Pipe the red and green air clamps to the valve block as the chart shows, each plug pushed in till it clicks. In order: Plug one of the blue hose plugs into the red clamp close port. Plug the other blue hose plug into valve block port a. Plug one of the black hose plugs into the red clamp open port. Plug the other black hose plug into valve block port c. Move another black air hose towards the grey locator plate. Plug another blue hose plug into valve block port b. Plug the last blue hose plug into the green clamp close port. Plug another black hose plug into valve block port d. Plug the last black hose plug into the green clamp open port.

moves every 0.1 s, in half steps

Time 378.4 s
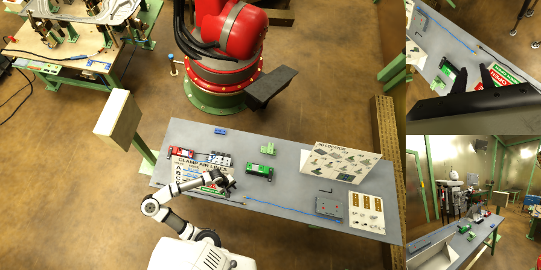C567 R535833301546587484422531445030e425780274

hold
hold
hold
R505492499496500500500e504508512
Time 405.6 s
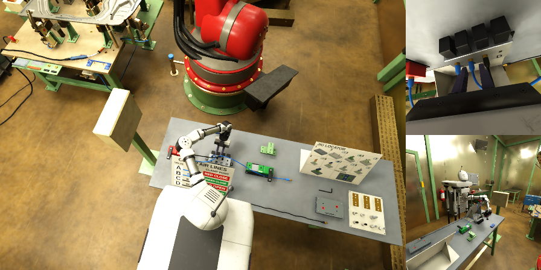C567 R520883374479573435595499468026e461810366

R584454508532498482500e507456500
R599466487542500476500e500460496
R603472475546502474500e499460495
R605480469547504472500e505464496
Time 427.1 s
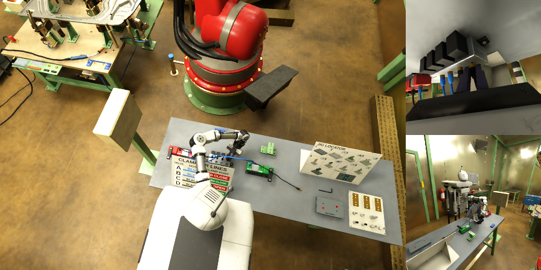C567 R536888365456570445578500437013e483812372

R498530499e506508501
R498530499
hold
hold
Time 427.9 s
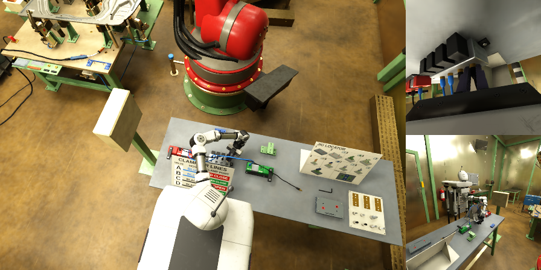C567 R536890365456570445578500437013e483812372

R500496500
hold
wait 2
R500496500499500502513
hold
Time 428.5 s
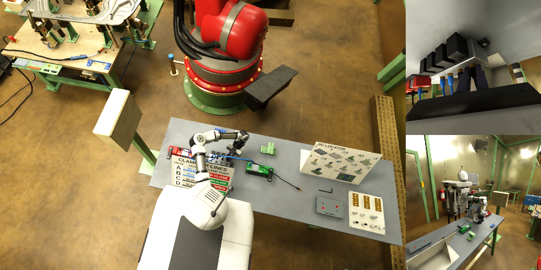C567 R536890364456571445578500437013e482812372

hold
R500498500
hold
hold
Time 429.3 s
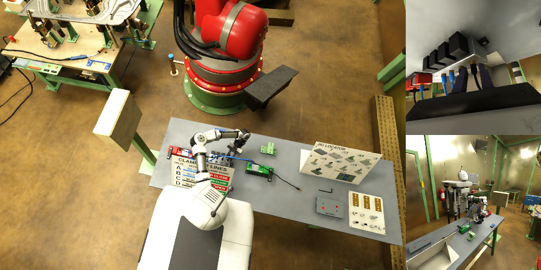C567 R537887366456571445578500438026e484811373

R575458535535488495504e539448500
R596468530546482493500e543448498
R611482517553478490500e549454496
R615490506556476484500e552454494
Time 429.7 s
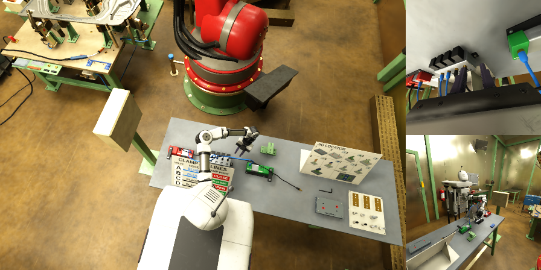C567 R554879373464585462584512448030e494801372

R617494495553478481500e552456491
R617494483552480475500e550460490
R615494475552482471500e549460487
R610492468550484467500e551458484
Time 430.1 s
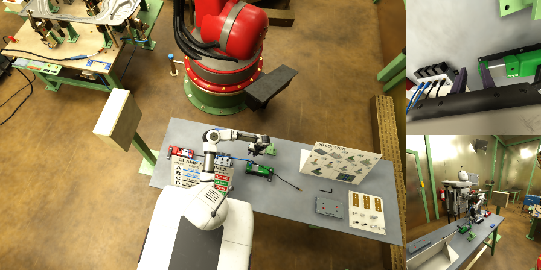C567 R581877371484599497594515469030e505792370

R607490461548488463500e547478488
R604486455548492459500e545494492
R599484452547496456500
R593480449544500454500
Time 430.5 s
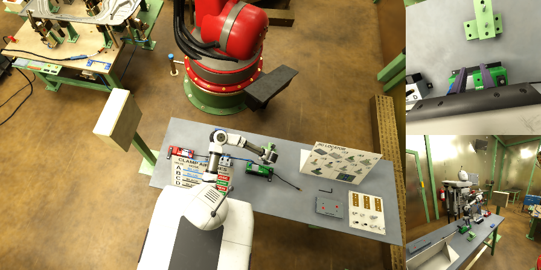C567 R600875363507596527598499478030e515788368

R591476445541506455500e555516491
R589474441541512455500e555530493
R585474439538518455500e558526488
R581474439537526457500e561514480
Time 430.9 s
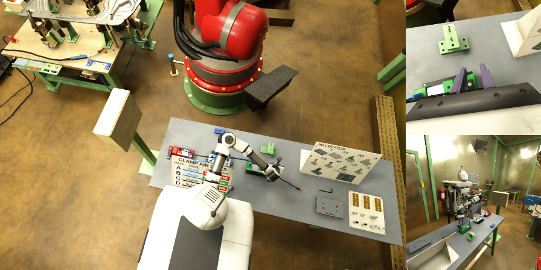C567 R621869350541574553590473466030e527792365

R576476438535534460500
R572480438534540467500
R566486439530546473500
R562490444528550480500
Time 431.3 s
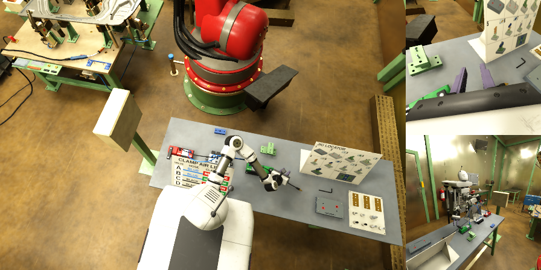C567 R637865337571548551569465437030e537795362

R554496448526554488500e510498494
R549504453524558495500e503490495
R543512458522558502500e496486500
R540518464521558508500
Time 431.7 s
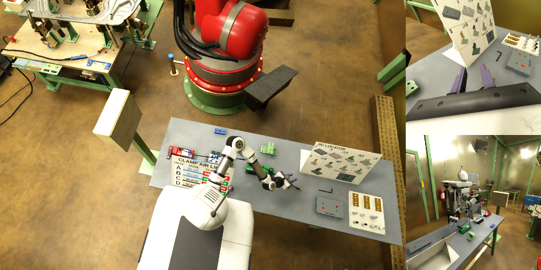C567 R646865327588537530541474413030e539794361

R536522468520558514500
R532528470518558520500e496492500
R529532475519556523500
R526536480518554525500
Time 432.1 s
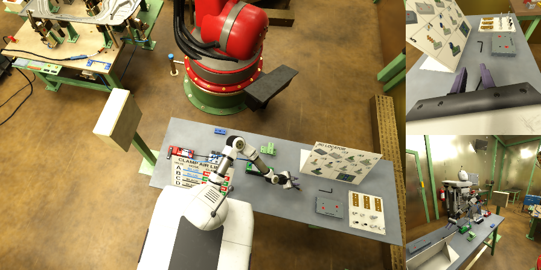C567 R654871319588547496500492400030e539792360

R525540482516554528500
R523546481517552531500
R519548483517548531500
R517548487515542530500
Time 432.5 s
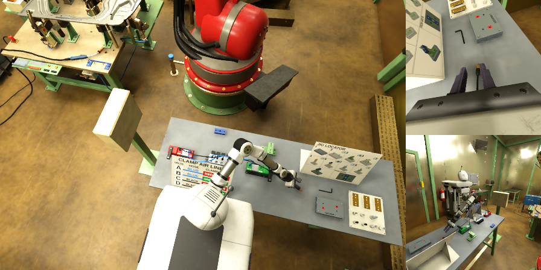C567 R659881315571565473464500407030e550786351

R512546491512534526500
R511542493509524520500
R508532495507514511500e527520481
R504518498e511518497
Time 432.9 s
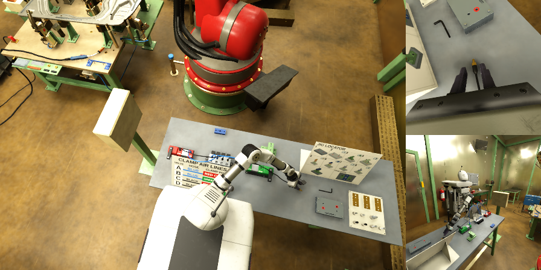C567 R661889314555577466447500415030e559788343

R501508498
R501502498500500500500
hold
hold
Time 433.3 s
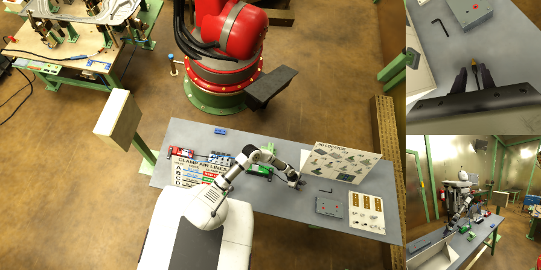C567 R661890313554577466447500415030e559789343

R504516498498500499500
R510532494498500496500
R513544494
R513542494
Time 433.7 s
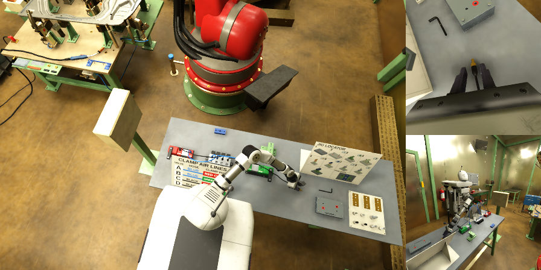C567 R663896313555576465447500415030e561795344

R509534493
R505522496
R503510499
hold
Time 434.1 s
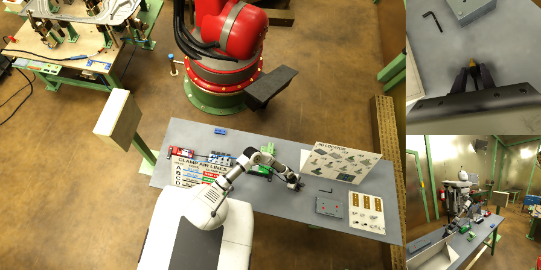C567 R664901312555576465447500415030e563800344

R500500500
R500500500500500500470
hold
hold
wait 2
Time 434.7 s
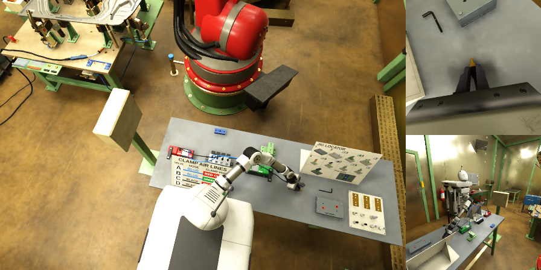C567 R664901312555576465447500415014e563800344

hold
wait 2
R500486500
R500466500
R499436502501500503500
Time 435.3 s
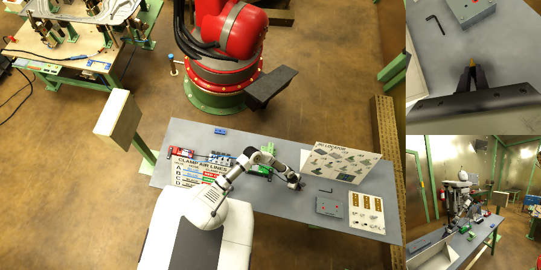C567 R664898312555576465447500415014e562797343

R499414502503502507500
R498400503512508514500e496416467
R497400505521512524500e500422458
R496416507530516532500e511438446
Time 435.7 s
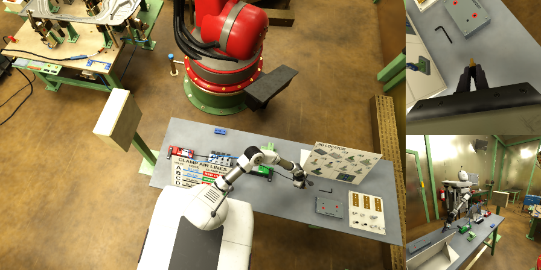C567 R664877313544585471442502419014e561781338

R495436509536518538500e527464439
R494456510540518538500e536486440
R493470512543516537500e538504444
R493478512544516536500e541518447
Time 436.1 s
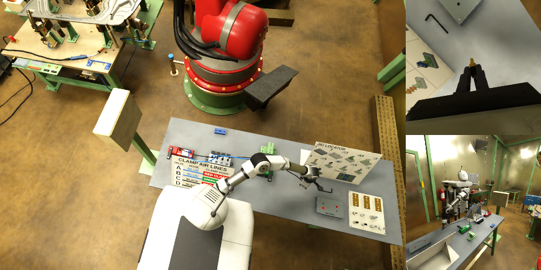C567 R662868315517598493431507428014e567777326

R493484512545514534500e543530447
R493488512546514532500e544536445
R493490512547514530500e543544447
R494488510550514530500e541546443
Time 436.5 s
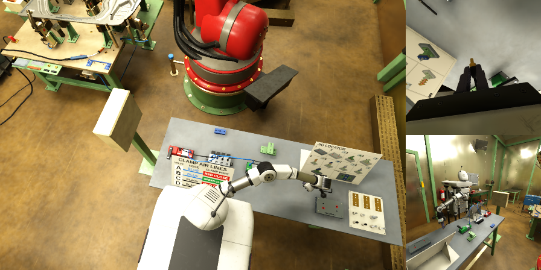C567 R661864318496597524422513438014e575783316

R491486511550512530500e538548441
R484476516543510530500e529542452
R469470528533504531500e516536477
R443476545510492527500e494518534
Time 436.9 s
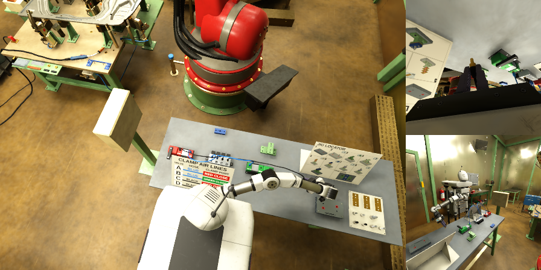C567 R656859322479584549417511445014e581791307

R418488556488482521500
R403498561484476516500
R398504558490474513500
R395512551503474511500e448482583
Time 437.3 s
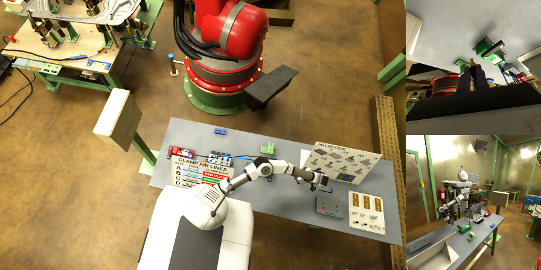C567 R636859334464585538427499432014e573787324

R394518549512474512500
R393530546518472513500
R395536544521468515500
R398544539520462517500
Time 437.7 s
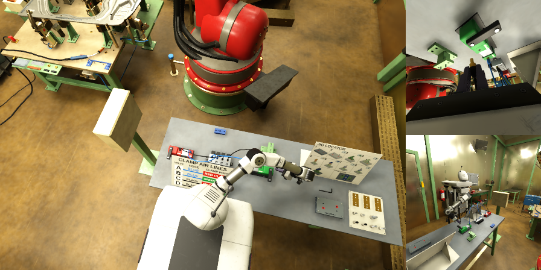C567 R615865343448576540442503418014e564785336

R404552536518458517500
R419560531506456513500
R436560525498458508500
R459552515492470502500
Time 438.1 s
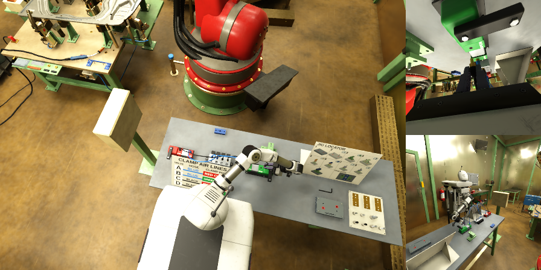C567 R600875349433570526466503406014e560792344

R479544508494482499500
R493528503
R500514500
hold
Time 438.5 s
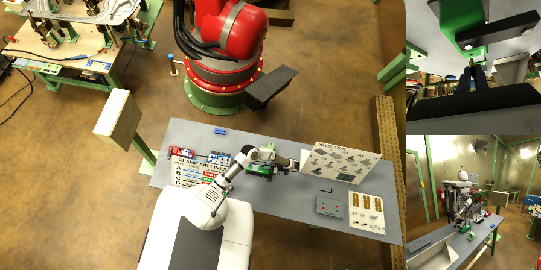C567 R598882350432571519473500404014e559796346

R500500500
hold
hold
hold
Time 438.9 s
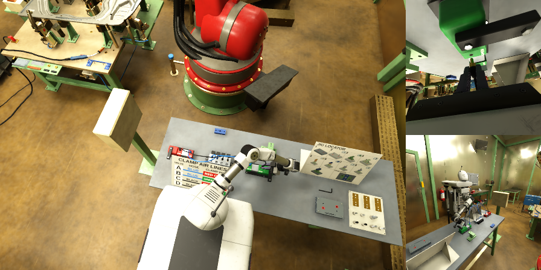C567 R598882350432571519473501404014e559796346

R497506501
R495514501
R495518501
R497518501
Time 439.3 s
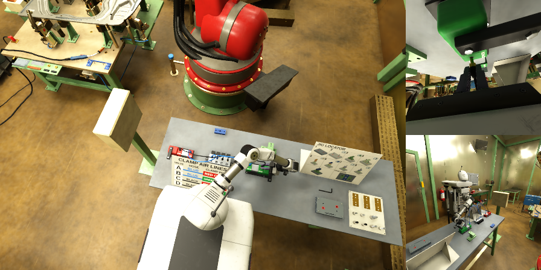C567 R597884350432571519473501404014e559797347

R500518500
R500524500
R500534500498500499500
R500542500
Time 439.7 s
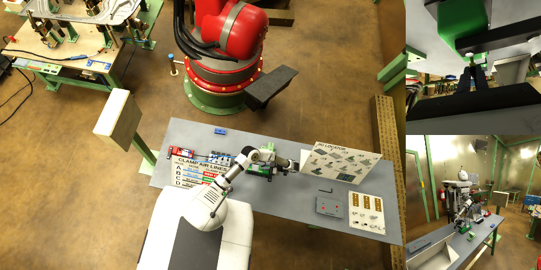C567 R597884350430569520474501404014e560799346

R498550499
R495552501
R492548502
hold
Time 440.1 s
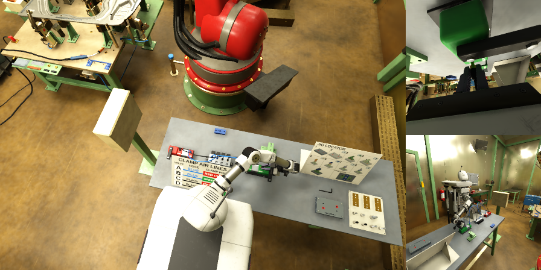C567 R598886350430568520473502404014e562801345

hold
hold
hold
R488538504
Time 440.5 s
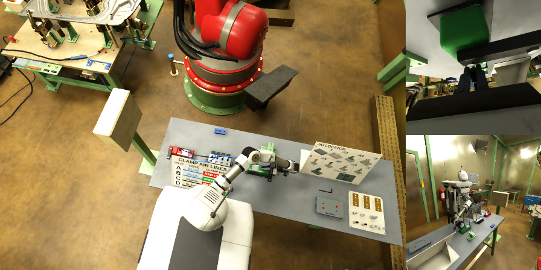C567 R598887349431570520473501404014e561801345

R488542504
hold
hold
hold
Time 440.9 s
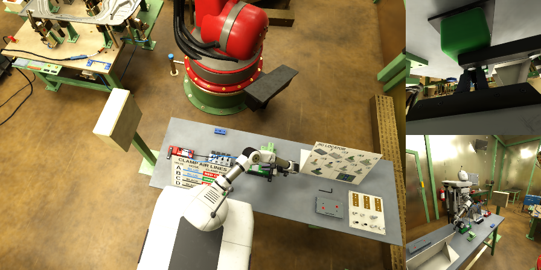C567 R599888349431569520473501404014e562802345

hold
R485534505
hold
R485532505
R485518505
R485506505e484484511
R485500505e488484509
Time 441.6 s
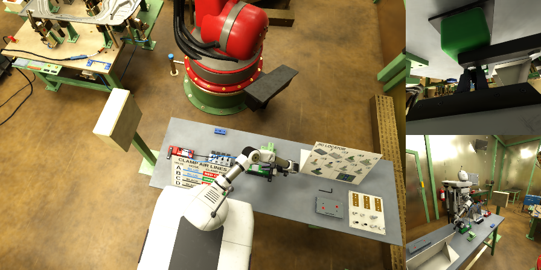C567 R599888350432570520473501404014e561801346

R486498503e492490505
hold
hold
hold
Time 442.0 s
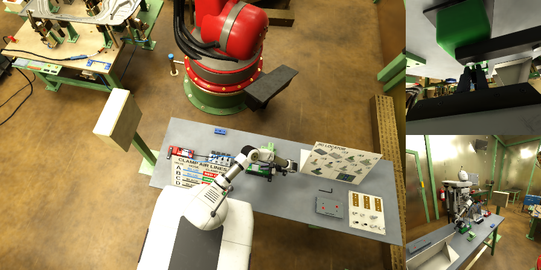C567 R597888350432571519474500404014e560800346

R502496501497500489500
R503492499494500478500
R503490499491500469500e449470539
R505492499490500466500e437480547
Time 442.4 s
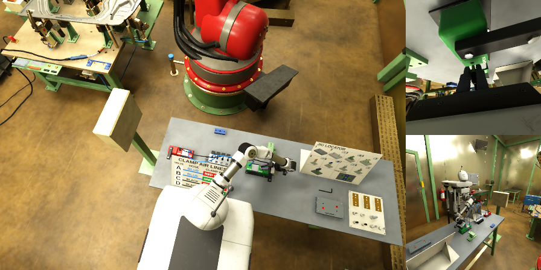C567 R597887350442579517473500404014e554795350

R507494500490498466500e437484544
R507498497490498471500
R504500498492500482500
hold
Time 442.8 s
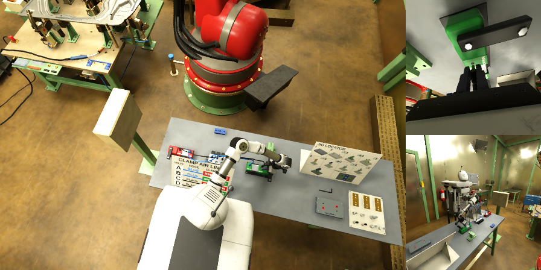C567 R598886350459590511474500404014e543792357

hold
hold
hold
hold
R498502499
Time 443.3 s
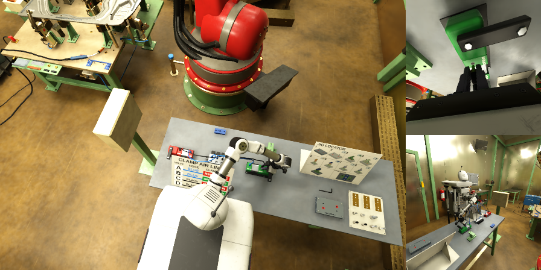C567 R598886350459591511474499404014e543792358

hold
hold
hold
R502504501
R502506501
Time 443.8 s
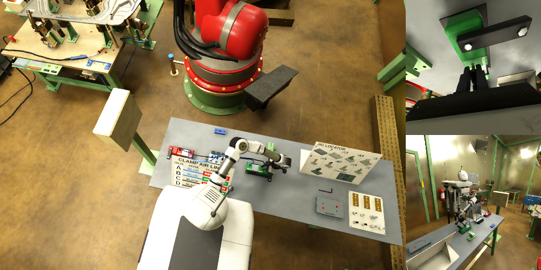C567 R598886350459591511474499404014e543792358

R502510501
R500510500
R500510500
R500508500
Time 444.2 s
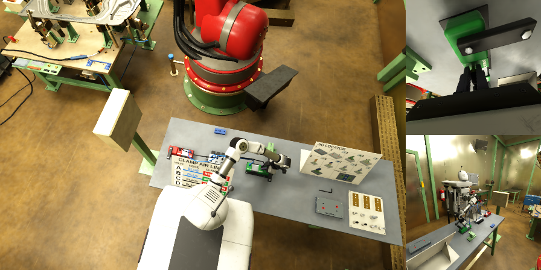C567 R598888350459590511474499404014e544793358

R500508500
R501510498501500498500
hold
hold
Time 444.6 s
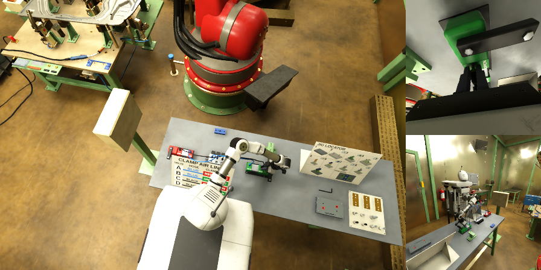C567 R598889350459590512474500404014e544794357

hold
R501510498
R501512498
R501512498
R501508498
R501510498
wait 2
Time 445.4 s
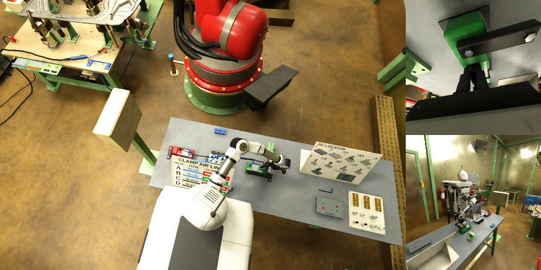C567 R598890350459590512474501404014e544794357

R501504498
R501502498498500499510
R501500498498500499508
hold
hold
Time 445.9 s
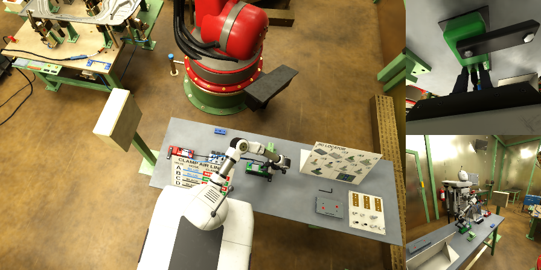C567 R598890349459591511473500404024e544794358

R500500500500500500500
R500494500502500508500
R500486500505500515500
R500482500506500517500
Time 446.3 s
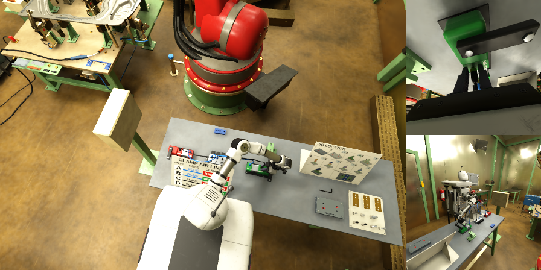C567 R598888349455588513474500404022e546794356

R499484502504500516500
R500492500503500511500
R500498500501500505500
hold
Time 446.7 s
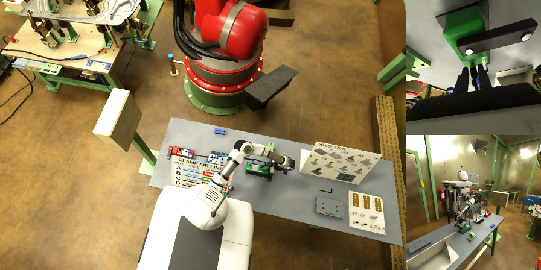C567 R598886350448584514474500404022e550795354

hold
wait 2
R500498500
hold
hold
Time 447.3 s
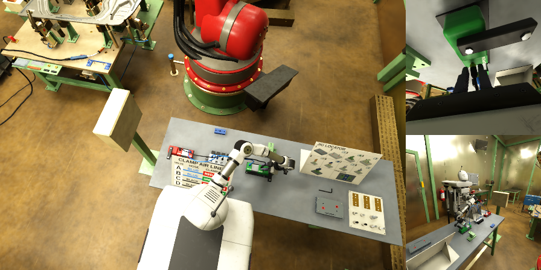C567 R598886350447584514474500404022e550795354

hold
hold
R497500501500500500478
hold
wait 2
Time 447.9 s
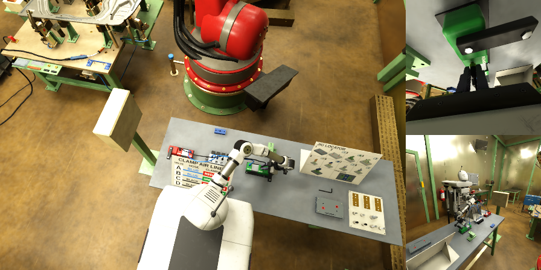C567 R598886350447584514474500404014e550795354

hold
R500506500
R500512500
R500520500
R500524500
R500528500
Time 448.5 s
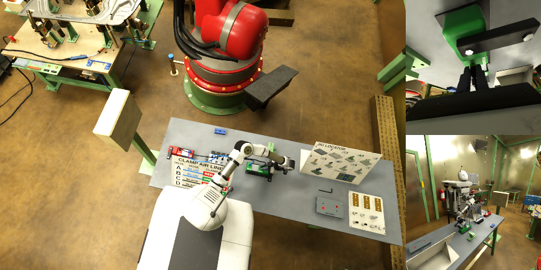C567 R598887350447583515474500403014e551796353

R500530500
R500526500
hold
hold
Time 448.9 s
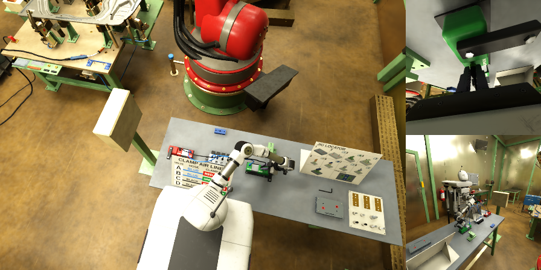C567 R598888350446583515474501403014e551797353

R500516500
R500506500
R500502500
R500498500
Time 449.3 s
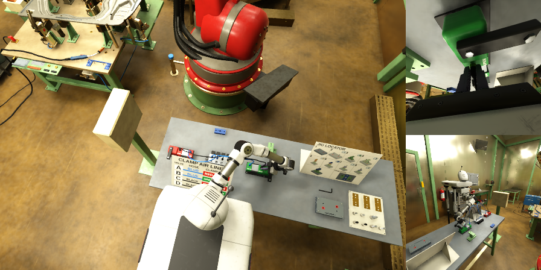C567 R598888350447584515474500404014e550796354

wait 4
R501496498
hold
hold
R500496500500500500512
hold
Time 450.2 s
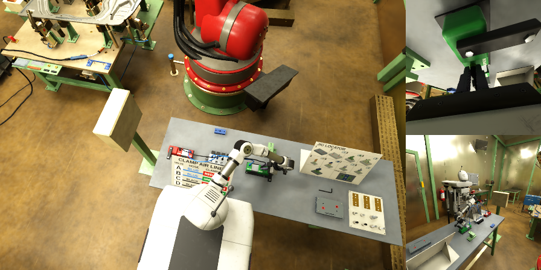C567 R598888350448584515474500404014e550796354

hold
hold
hold
hold
R504494498
